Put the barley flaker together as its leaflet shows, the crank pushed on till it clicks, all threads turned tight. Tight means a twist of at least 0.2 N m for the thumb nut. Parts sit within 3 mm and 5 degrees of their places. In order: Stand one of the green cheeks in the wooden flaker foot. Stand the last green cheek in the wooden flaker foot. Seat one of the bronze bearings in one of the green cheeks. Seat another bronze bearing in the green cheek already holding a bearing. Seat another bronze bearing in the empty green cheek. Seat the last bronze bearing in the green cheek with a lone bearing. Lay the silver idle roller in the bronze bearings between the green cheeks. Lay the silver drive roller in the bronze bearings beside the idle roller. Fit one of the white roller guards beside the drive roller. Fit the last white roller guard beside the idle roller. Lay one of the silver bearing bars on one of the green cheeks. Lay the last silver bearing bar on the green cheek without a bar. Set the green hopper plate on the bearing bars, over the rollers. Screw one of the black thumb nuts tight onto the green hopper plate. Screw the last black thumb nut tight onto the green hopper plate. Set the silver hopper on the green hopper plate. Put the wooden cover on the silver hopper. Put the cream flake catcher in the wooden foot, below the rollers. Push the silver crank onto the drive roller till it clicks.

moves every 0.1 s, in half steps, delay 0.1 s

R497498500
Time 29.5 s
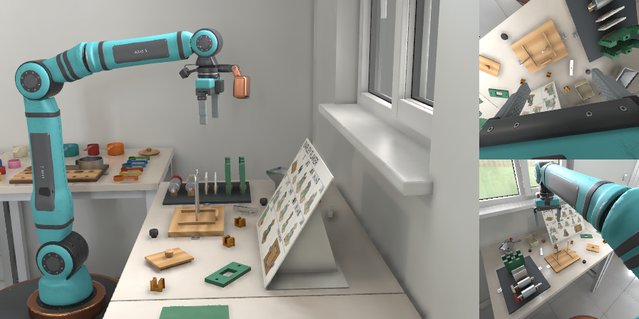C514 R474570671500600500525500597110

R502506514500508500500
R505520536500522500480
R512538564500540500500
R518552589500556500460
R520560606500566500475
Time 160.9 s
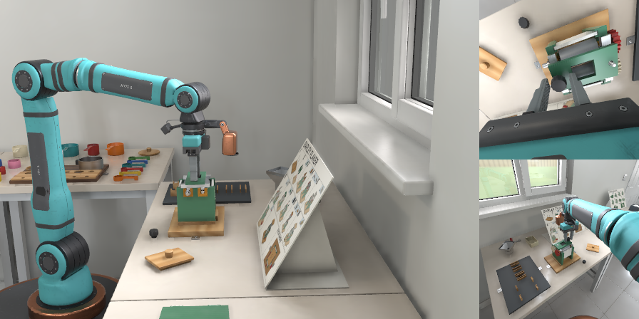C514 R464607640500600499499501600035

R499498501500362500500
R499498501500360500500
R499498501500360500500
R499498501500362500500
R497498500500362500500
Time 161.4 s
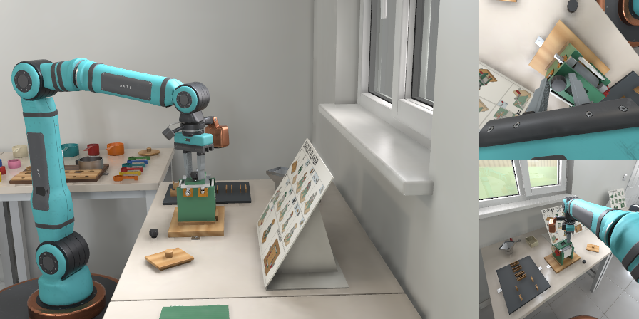C514 R464607640500600500414501551035

R497496500499362501500
R497496500499362501500
R500496500499362501500
R499498501501368501500
R499498501500406500500
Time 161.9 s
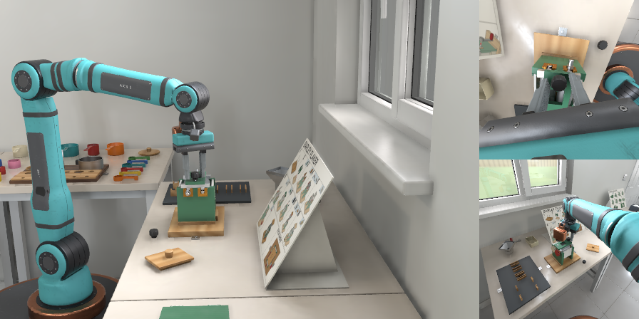C514 R464606640501600500411500455035

R499498501500450500500
hold
hold
hold
hold
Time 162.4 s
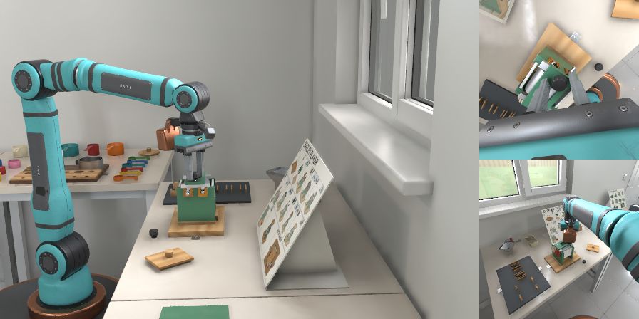C514 R464606640500600500437500422035

R499498501500500500465
hold
hold
R499498501
R499498501500526500500
R499498501500568500500
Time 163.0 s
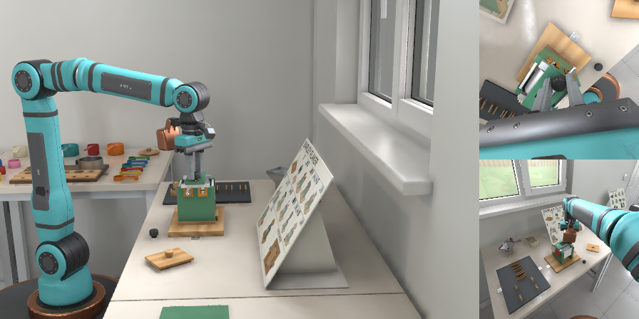C514 R464606640500600500437500422025

R499498501500610500500
R499498501500632500500
R499498501500638500500
R499498501500638500500
R499498501500638500500
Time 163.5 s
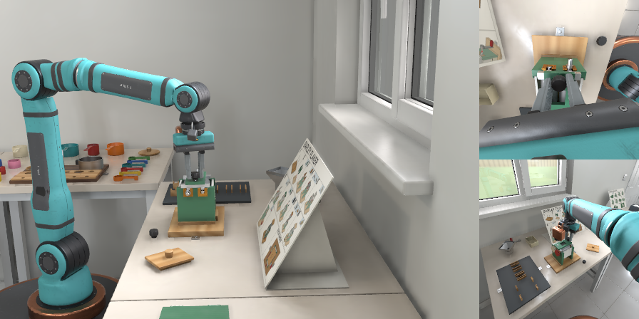C514 R464606640500600500402500482025

R499498501500640500500
R499498501500640500500
R499498501500640500500
R499498501500638500500
R499498501500638500500
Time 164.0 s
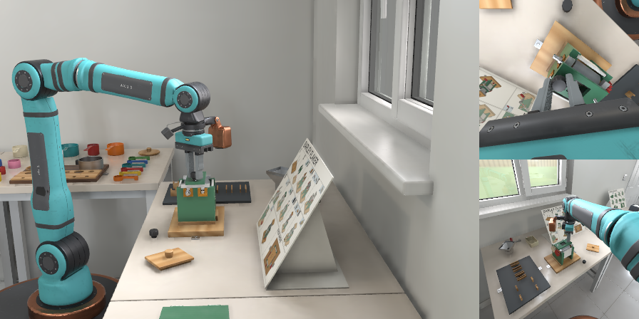C514 R464606640500600500433500575025

R499498501500640500500
R499498501499640499500
R499500501499640499500
R499500501499638499500
R499500501500640500500
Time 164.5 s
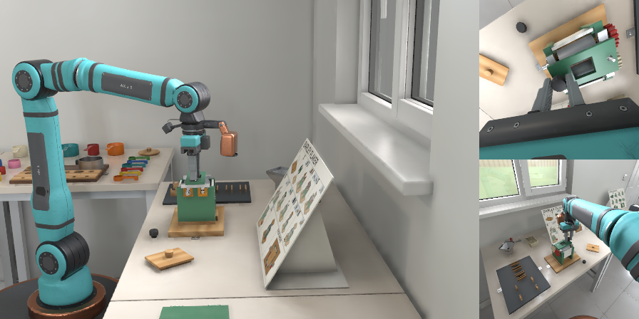C514 R464606640500600500529500596025

R499500501500640500500
R499500501500640500500
R499500501499638499500
R499500501499638499500
R499500501500640500500
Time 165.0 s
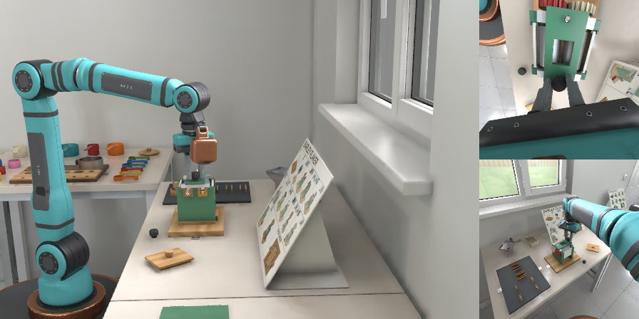C514 R464606640500600500597500525025

R499500501500640500500
R499500501500640500500
R499500501500638500500
R499500501500640500500
R499500501500640500500
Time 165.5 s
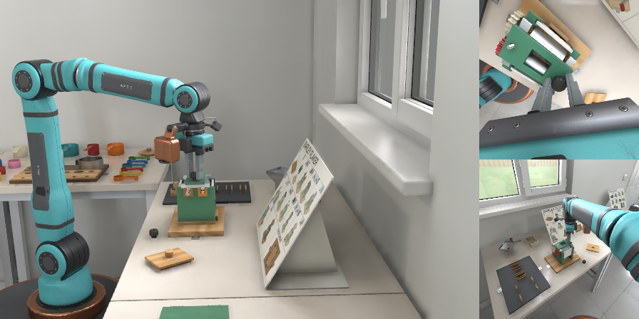C514 R464607640500600500572500431025

R499500501500640500500
R499500501500614500500
R499500501500570500500
R499500501500530500500
hold
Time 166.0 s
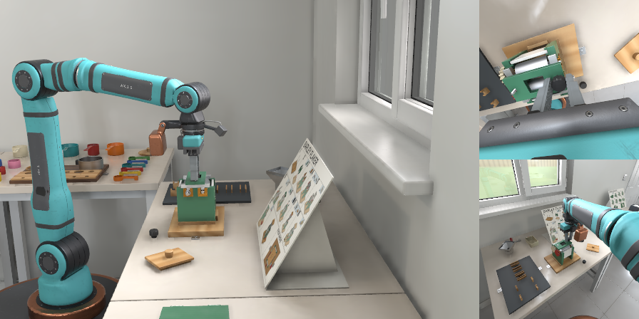C514 R464607640500600500491500400025

hold
hold
R499500501499500499510
hold
hold
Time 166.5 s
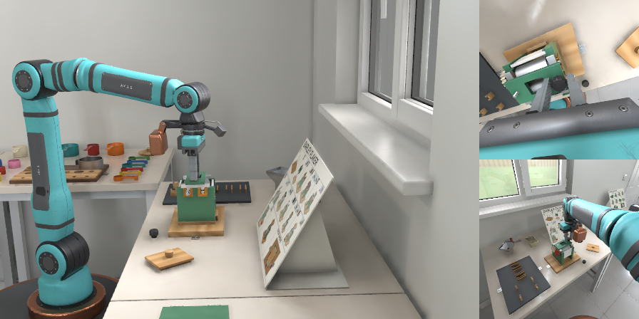C514 R464607640500600500487500401035

R499496501500498500500
R499496501500490500500
R499498501500454500500
R499498501500412500500
R499498501500378500500
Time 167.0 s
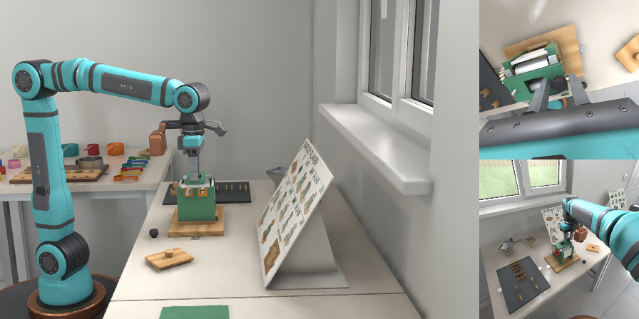C514 R464607640500600500501500400035

R499498501500364500500
R499498501500362500500
R497498500500362500500
R497498500500362500500
R497498500499360499500
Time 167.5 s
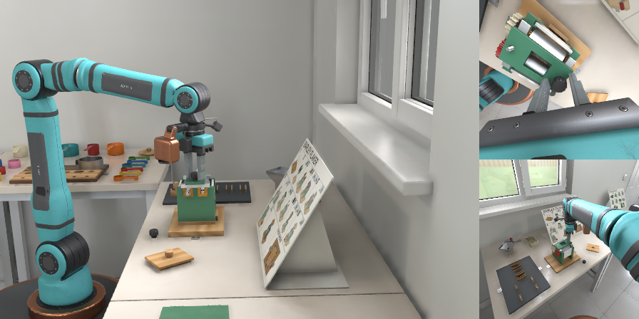C514 R464607640500600500583500445035

R499498501499360499500
R499496501499362499500
R499496501500362500500
R499498501500362500500
R499498501500362500500
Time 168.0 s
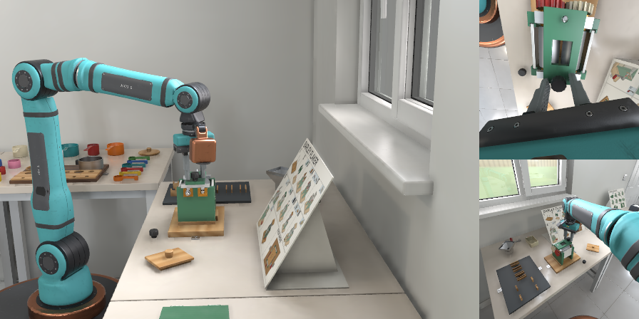C514 R464607640500600500591500542035

R497498500500362500500
R497498500500362500500
R497498500500360500500
R499498501501360499500
R499498501501362499500
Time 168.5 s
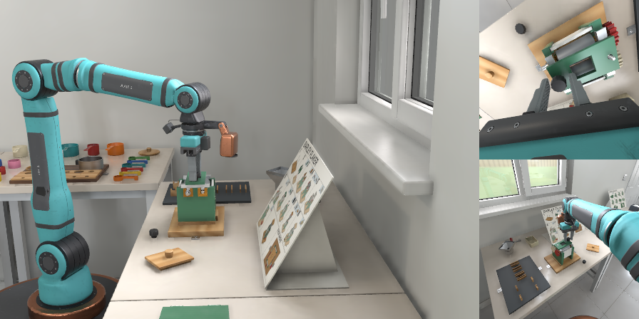C514 R464607640499600500512500599035

R499498501500362500500
R499498501500362500500
R499498501500362500500
R497498500500362500500
R497498500500362500500
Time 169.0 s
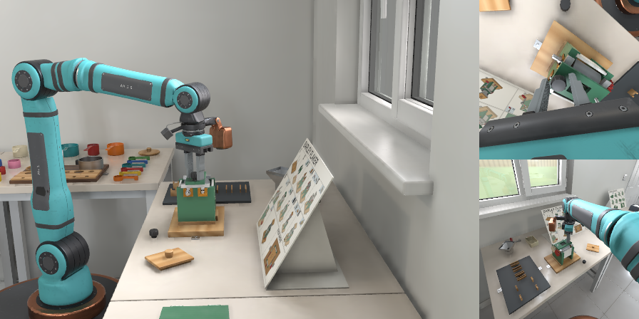C514 R464607640500600500422500562035

R497498500500362500500
R499498501500362500500
R499498501500362500500
R499498501499360501500
R500498500499368501500
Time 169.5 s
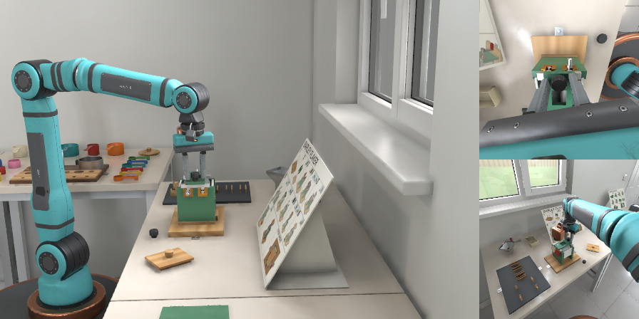C514 R464607640501600500406501467035

R500498500499406501500
hold
R499496501500484500500
hold
hold
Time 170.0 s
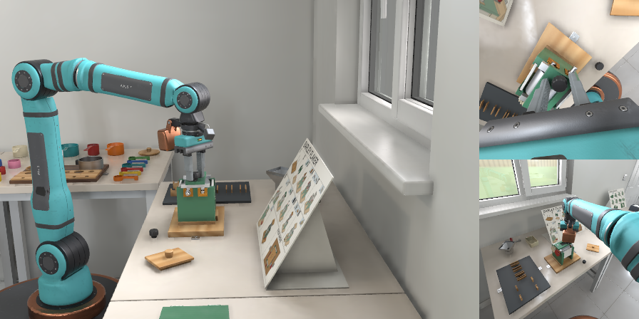C514 R464607640500600500435500424035

hold
R497498500500502500465
hold
hold
hold
R499498501500524500500
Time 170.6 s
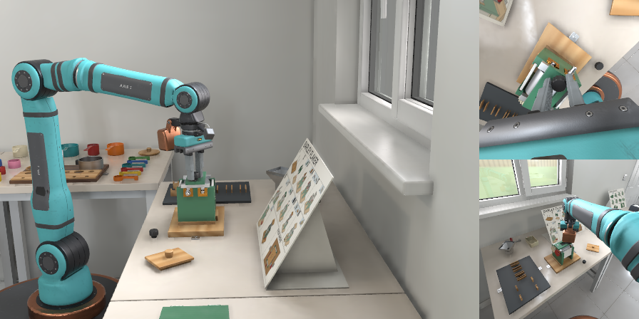C514 R464607640500600500434500424025

R499498501500566500500
R499500501500608500500
R499500501500630500500
R499500501500638500500
R499500501500638500500
